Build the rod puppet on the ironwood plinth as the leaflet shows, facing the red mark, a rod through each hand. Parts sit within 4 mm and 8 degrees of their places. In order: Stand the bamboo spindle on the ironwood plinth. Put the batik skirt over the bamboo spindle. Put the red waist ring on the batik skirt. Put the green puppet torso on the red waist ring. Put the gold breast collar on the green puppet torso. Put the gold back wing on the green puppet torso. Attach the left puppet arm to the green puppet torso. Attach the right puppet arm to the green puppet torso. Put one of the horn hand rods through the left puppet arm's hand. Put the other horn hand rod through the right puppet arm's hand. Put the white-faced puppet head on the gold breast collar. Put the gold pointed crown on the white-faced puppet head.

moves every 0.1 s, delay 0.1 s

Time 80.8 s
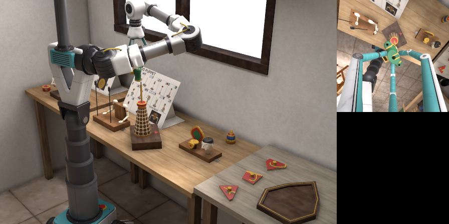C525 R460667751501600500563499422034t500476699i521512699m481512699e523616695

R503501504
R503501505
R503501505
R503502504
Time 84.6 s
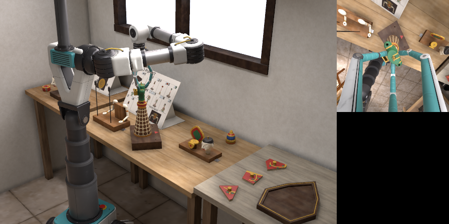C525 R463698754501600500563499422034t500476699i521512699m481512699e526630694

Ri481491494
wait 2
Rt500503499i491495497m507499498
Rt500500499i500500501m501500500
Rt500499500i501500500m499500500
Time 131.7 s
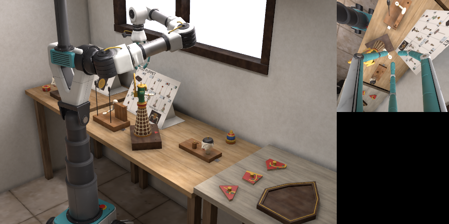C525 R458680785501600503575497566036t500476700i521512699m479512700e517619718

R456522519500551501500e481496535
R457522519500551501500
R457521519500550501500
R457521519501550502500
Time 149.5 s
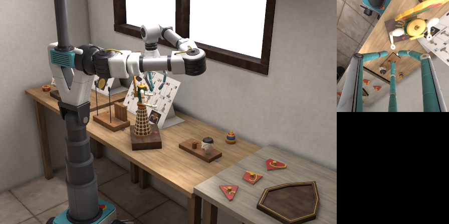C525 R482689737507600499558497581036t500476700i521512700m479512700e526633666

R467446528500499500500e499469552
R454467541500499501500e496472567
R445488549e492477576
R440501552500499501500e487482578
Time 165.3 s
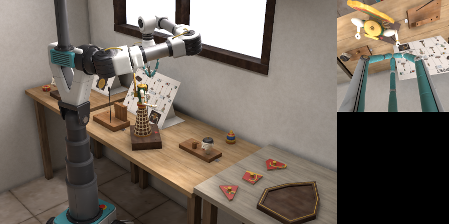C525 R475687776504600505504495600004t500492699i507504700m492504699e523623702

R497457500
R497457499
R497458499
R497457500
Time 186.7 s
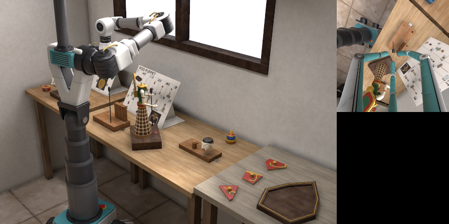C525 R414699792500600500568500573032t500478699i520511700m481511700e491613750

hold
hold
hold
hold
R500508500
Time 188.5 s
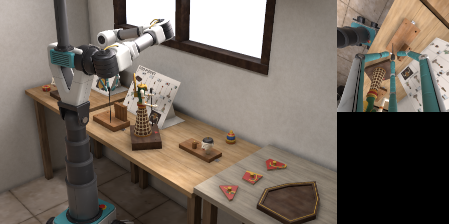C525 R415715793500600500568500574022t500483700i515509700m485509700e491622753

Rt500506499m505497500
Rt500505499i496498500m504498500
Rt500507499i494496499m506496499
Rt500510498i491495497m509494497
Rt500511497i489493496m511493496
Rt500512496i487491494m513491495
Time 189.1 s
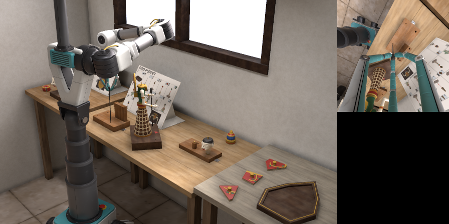C525 R415715793500600500568500574010t500490700i510507701m490506701e491622753

Rt500513495i486489493m514489493
Rt500514494i485488493m515489493
hold
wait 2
R499488499
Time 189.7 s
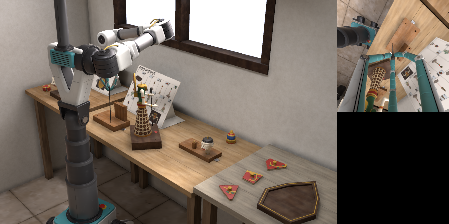C525 R415715793500600500568500574009t500490700i510506700m491506700e491622753

R499476499
R499463500
R498458499
R499457500e501478491
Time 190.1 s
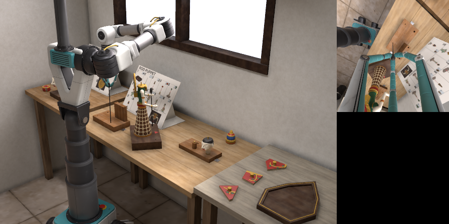C525 R415707793500600500568500574009t500490700i510506700m491506700e491619752

R498460500e500479492
R499468500
R498476500
R499486500
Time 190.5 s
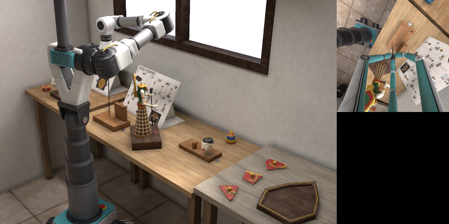C525 R415695793500600500568500574009t500490700i510506700m491506700e491612749

hold
R498497499
hold
R498499499
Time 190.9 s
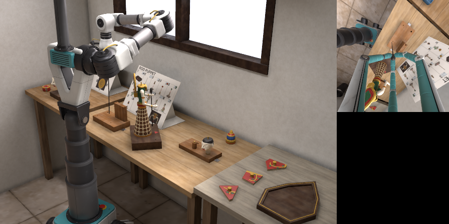C525 R415693793500600500568500573009t500490700i510506700m491506700e491610749

hold
hold
R499484500
R499467500
R498445500
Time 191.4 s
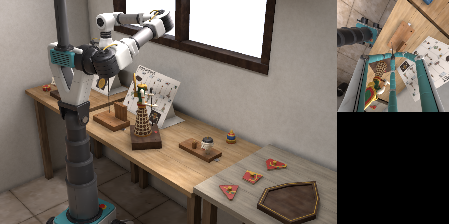C525 R415691793500600499568501574009t500490700i510506700m491506700e491610749

R498432499e495470487
R498423500e492465486
R498420499e490465486
R498420499e488467487
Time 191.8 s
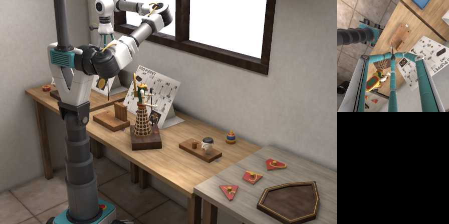C525 R415668793500600500568500573009t500490700i510506700m491506700e489601745

R498420499e486468488
R498420500e483469489
R499419499e481469489
R504421494500501499500e482463480
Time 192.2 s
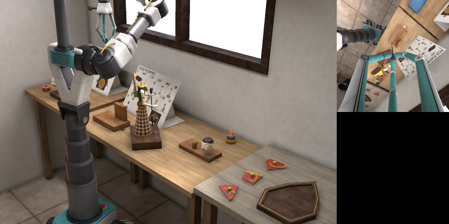C525 R415638793499600500568501574009t500490700i510506700m491506700e483587740

R513426487e486458467
R528440475500502499500e501462453
R543456464500503499500e515470441
R555474456500504499500e530485437
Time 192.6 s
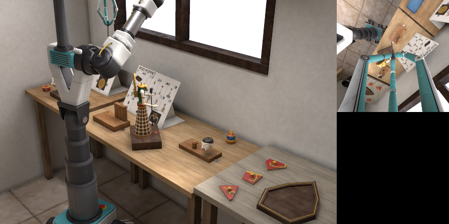C525 R421619788500600500569500572009t500490700i510506700m491506700e480577731

R560486452500505499500e538498439
R561493450500505498500e537503437
R560495451500505498500e534506436
R559495451500504498500e532511438
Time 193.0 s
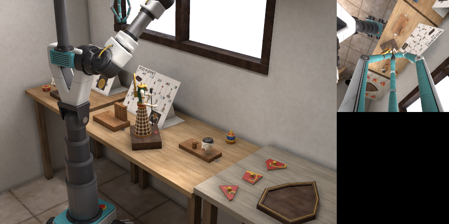C525 R442614773501600501573499569009t500490700i510506700m491506700e491573711

R559495451500504498500e531518442
R560496451500504498500e530523445
R560497451500505498500e524521441
R559501451500505498500e516518436
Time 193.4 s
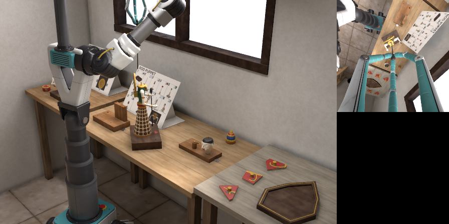C525 R463613757503600501576497565009t500490700i510506700m491506700e502578691

R557509452500505498500e511518434
R548528459e515528443
R537547469499502498500e520538455
R522564483499501499500e522542469
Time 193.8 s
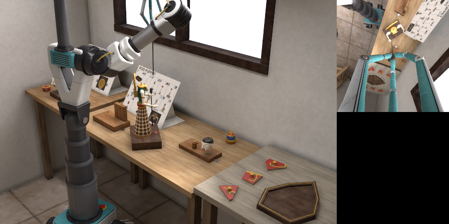C525 R482618742504600502579496561009t500490700i510506700m491506700e507584670

R509570493e520541478
R500566498e517536485
R497558499e513530488
R497544499
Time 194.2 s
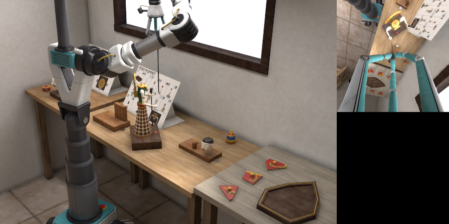C525 R486640739505600501579496561009t500490700i510506700m491506700e514597662

R498532499
R498518499
hold
R498501500
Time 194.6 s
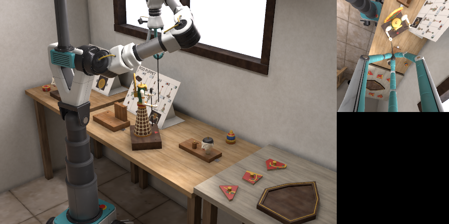C525 R486651739505600501579496561009t500490700i510506700m491506700e516602660

hold
hold
R497499500
R495500500
R493501500
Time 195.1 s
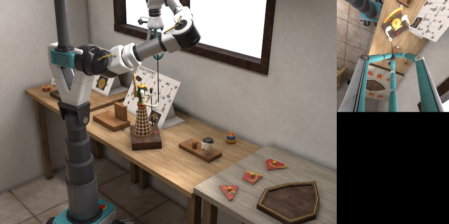C525 R486651739505600501579496561009t500490700i510506700m491506700e517603660

R492502500
R492502499
R492502499
R492502499
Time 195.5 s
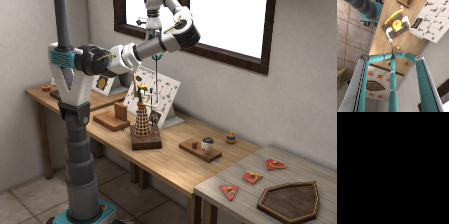C525 R484652739505600501579496561009t500490700i510506700m491506700e517602661

R492502500
R492503500
R494504500
R495504499
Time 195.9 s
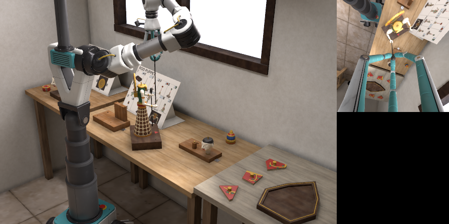C525 R482654739505600501579496561009t500490700i510506700m491506700e517602661

R497503499
R498502500
R498502500
R498502500
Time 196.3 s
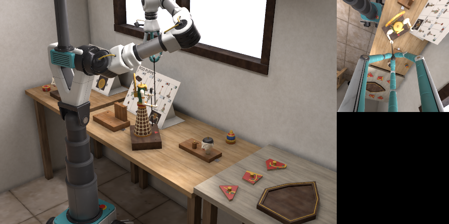C525 R482655739505600501579496561009t500490700i510506700m491506700e517602661

R498502500
R498502500
R498503500
R498504500
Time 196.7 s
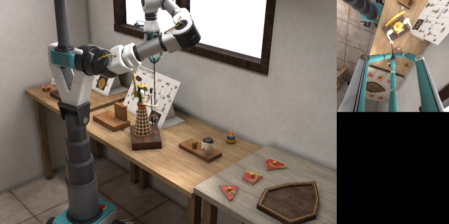C525 R482656739505600501579496561009t500490700i510506700m491506700e517603662

hold
hold
hold
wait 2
R498513499
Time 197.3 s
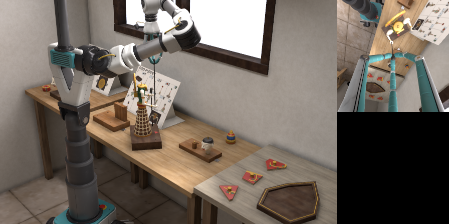C525 R482657739505600501579496561009t500490700i510506700m491506700e517603661

R498527498e504514493
R498542498e506519492
R499548498e506522492
R498552498e507524493
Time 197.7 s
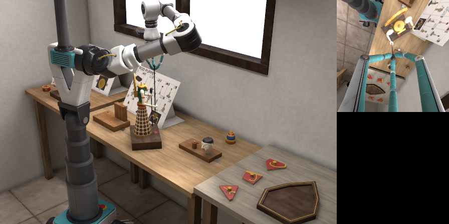C525 R482667738505600501579496561009t500490700i510506700m491506700e518606661

R498554498e507525494
R498554498e508527494
R498554498e508529496
R498551498e508530497
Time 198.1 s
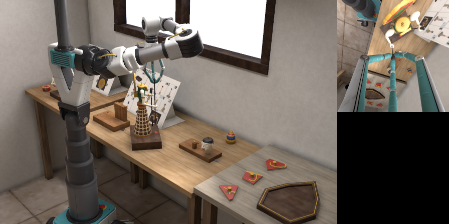C525 R482685738505600500579496561009t500490700i510506700m491506700e520613660

R498548498e507529497
R498539498e505527498
R498529498500500500500
R498516499
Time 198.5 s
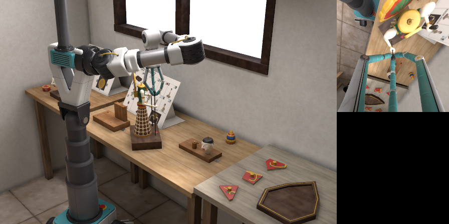C525 R482701737505600500579496561009t500490700i510506700m491506700e523621661

R499507500
hold
hold
hold
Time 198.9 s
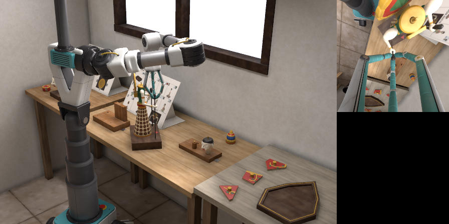C525 R482704737505600500579496561009t500490700i510506700m491506700e524623662

hold
R498499501
R499500501
hold
R499501501
hold
R498501500
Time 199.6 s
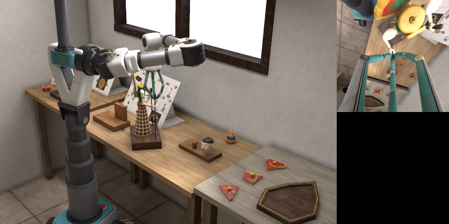C525 R482704738505600500579496561009t500490700i510506700m491506700e524623662

R498501500
hold
R498501500
R498501500
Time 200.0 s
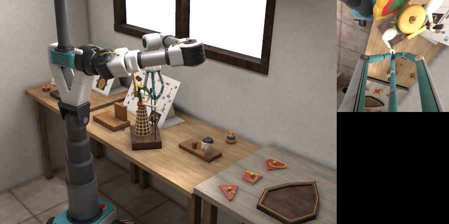C525 R482705738505600500579496561009t500490700i510506700m491506700e524624662

R499501500
R499501500
R499502500
R498502500
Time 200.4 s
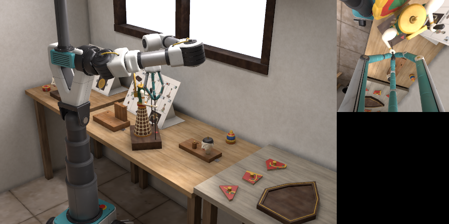C525 R482706738505600500579496561009t500490700i510506700m491506700e524624662

R498503500
R498504499
R498505499
R499505499
